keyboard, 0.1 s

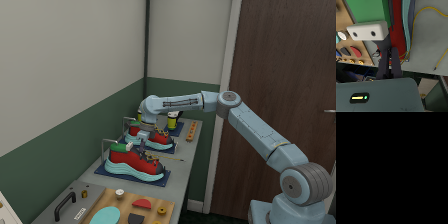R -83 512 946, -17 97 -19, 12 21 97, 6. Camera 630, 2 33 94, 100 -7 0

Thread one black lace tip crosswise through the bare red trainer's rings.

> x6
